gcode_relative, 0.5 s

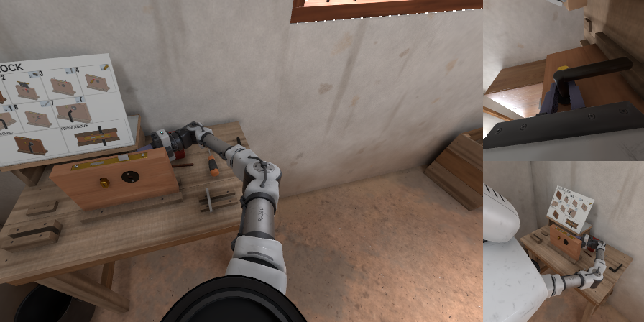R 755 295 145, -52 85 1, 0 1 -100, 20. Base. Camera 250 -7 639, 68 -6 -73, -9 -100 0

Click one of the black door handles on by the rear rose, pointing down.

G91 G1 X-10.9 Y-1.6 Z0.0 A0.0 B0.0 C0.0 S0.0
M100 (base) 0.3 0.2 0.0
